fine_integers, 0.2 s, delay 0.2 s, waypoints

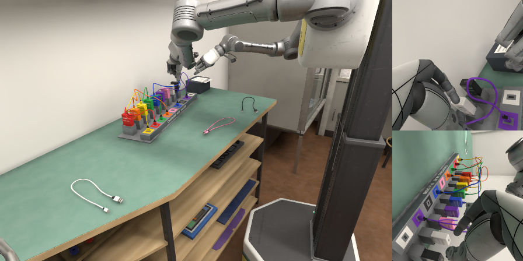R 631 -301 991, 75 -11 -65, 15 99 0, 10, tips 15 32 135, 16 70 136, 7 47 80, -11 43 71. L 716 -204 977, 11 -14 -98, -64 75 -17, 6, tips 17 -34 122, 19 -67 124, 7 -47 80, -11 -43 72. Base. Camera 151 986 1373, 32 -82 -48, -94 -34 -4
63107,-30071,99146,1664,22686,-783,1049,1542,3174,13457,1644,7003,13575,674,4683,8000,-1111,4328,7112,71623,-20384,97716,-10645,28834,-2561,642,1701,-3421,12189,1865,-6688,12356,708,-4678,7998,-1072,-4340,7156,0,0,0

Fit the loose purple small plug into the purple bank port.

63194,-30096,99139,1537,22592,-709,1131,1512,3153,13368,1628,6975,13571,627,4713,8003,-1113,4327,7122,72080,-20991,93543,-10655,28809,-2608,651,1680,-3400,12197,1817,-6635,12361,706,-4678,8008,-1070,-4340,7167,-6,3,-3
